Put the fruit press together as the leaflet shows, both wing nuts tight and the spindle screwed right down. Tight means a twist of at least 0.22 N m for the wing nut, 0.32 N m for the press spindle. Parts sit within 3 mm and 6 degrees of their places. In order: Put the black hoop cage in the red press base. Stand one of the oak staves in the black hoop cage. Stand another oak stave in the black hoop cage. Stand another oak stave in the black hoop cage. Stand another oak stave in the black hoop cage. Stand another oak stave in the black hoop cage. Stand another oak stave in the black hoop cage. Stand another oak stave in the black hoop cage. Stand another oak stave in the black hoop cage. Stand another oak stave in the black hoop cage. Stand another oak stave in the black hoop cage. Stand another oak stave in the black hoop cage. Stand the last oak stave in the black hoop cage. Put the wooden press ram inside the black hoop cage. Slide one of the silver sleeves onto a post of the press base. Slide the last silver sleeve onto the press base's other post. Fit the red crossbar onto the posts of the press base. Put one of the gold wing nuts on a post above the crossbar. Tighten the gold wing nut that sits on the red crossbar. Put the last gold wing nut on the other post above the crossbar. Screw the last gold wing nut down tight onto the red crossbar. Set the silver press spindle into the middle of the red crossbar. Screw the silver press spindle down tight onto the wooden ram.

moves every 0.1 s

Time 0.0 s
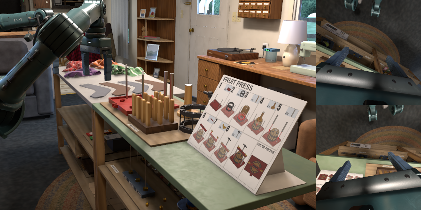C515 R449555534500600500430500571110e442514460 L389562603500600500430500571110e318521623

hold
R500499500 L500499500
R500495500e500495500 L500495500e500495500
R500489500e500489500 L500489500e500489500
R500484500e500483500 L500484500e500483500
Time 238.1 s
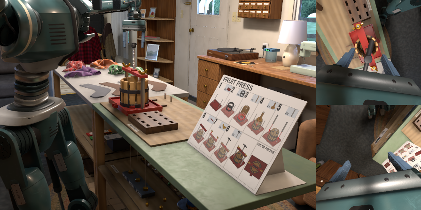C515 R469499469500600500526500596110e401459439 L471547679498598480401500513078e399502680

L501498504515500499500
L501498504513500499500
L500499503509500499500
L508500509504498499500
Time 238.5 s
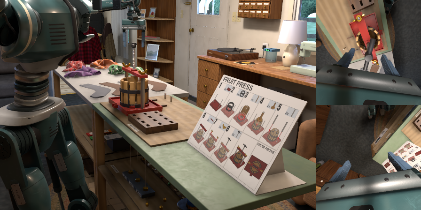C515 R469499469500600500526500596110e401459439 L472546680500600498401500513078e398500680

L523501522502495500500
L535502524500493500500
L538502513500493500500e538507509
L531501494500493500500
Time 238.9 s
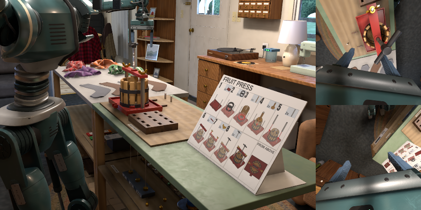C515 R469499470500600499526500596110e401459439 L483546688499600499400499504078e410501683

L524500478500492499500
L510500468500492499500
L495500465500492499500
L480500474500492500500
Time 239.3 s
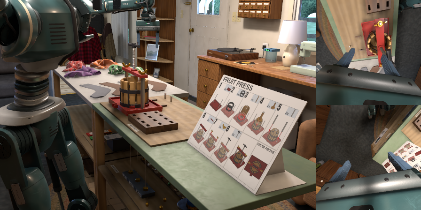C515 R469499470500600499526501596110e401459439 L488547677500600500400500493077e414502683

L469500491500492500500
L468501511499492500500
L474501528499492501500e475499494
L487501538499492501500e490500497
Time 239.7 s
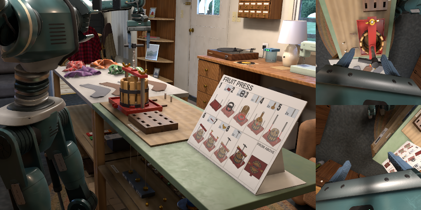C515 R469499469500600500526500596110e401459439 L477547679501600499402501482077e402500681

L503501541500492501500e507501502
L517501532501492501500e520501505
L529502515500492500500e531504507
L531502495500492500500
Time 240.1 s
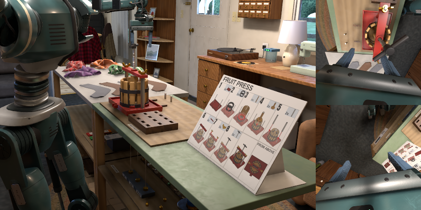C515 R469499470500600500526500596110e401459439 L482547691500600499405499470079e409501682

L527501477501493499500
L513500468501493499500
L496500466500492500500
L480500476500491500500
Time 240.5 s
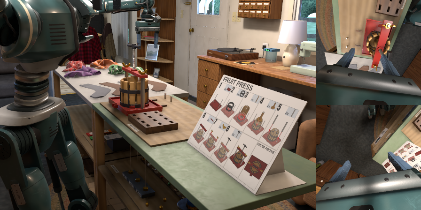C515 R469499470500600499526501596110e401459439 L487548681500600500408500460077e413501683

L468500492500492500500
L465501510499492500500e465497492
L470501527499492500500e472500493
L483501537499492501500
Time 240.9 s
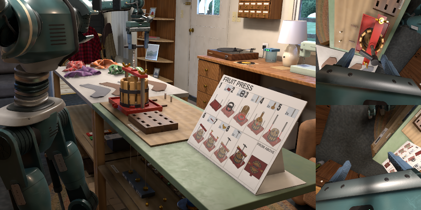C515 R469499469500600500526500596110e401459439 L476548683501600500414501450077e401500680

L500501539500492501500
L516502529500493501500
L529501513501493500500
L532501495501492500500
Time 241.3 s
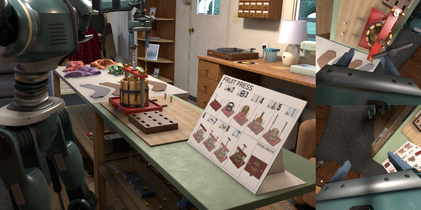C515 R469499469500600500526500596110e401459439 L480548694500600499420499440078e407500682

L528501478500492499500
L514501469500492499500e510505502
L497501467500492500500
L479500477500492500500
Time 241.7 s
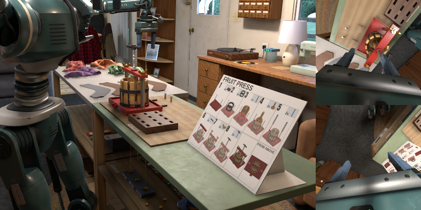C515 R469499470500600500526500596110e401459439 L486549684500600500427500431076e411501683

L466500492500492500500
L463500508500492500500
L467500524499492500500
L481500534499493501500
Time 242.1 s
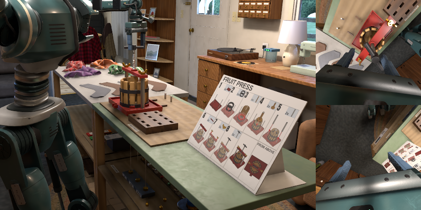C515 R469499469500600500526500596110e401459439 L473549686501600500436500423078e398498680

L498501537500493501500e505502502
L508502527500494500500e513505505
L507501515
hold
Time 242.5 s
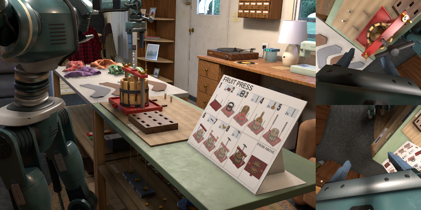C515 R469499470500600500526500596110e401459439 L473549697500600499442499418078e401499680

hold
hold
hold
L516501499500497500500
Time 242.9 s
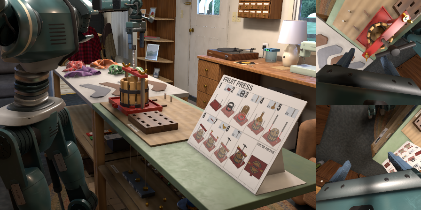C515 R469499470500600500526500596110e401459439 L474549697500600499442500418078e401499680

L530501495500494500500
L533501483500492500500
L523501473500491500500
L505501469500492500500
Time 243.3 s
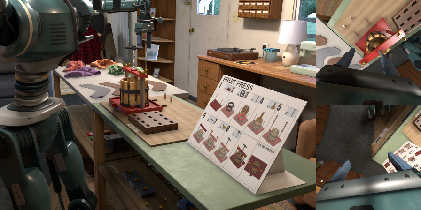C515 R469499470500600499526500596110e401459439 L484550689500600500452500412077e410499682

L486501471500492500500
L470500483500492500500e469498493
L463500494499491500500
L473500494499487500500
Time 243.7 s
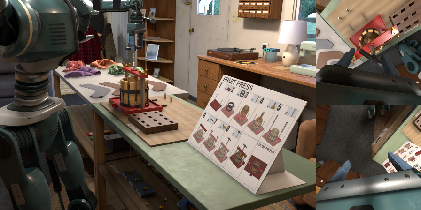C515 R469499469500600500526500596110e401459439 L473550684501600500463500407077e400498680

L487499488499484501500
L498499489500489501500
hold
hold
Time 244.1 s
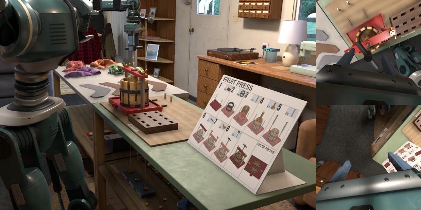C515 R469499469500600500526500596110e401459439 L472550680500600500476500403078e397497679

hold
L500500500500520500500
L501501500500540500500e499506501
L500501500500550500500
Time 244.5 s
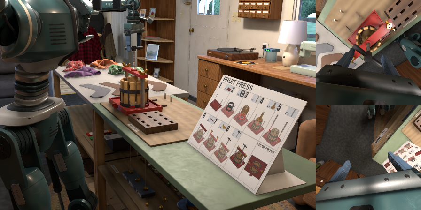C515 R469499469500600500526500596110e401459439 L472550680500600500442500418078e397498679

L500500500500550500500
L500500500500550500500e499506501
L500500500500547500500
L500500500500535500500
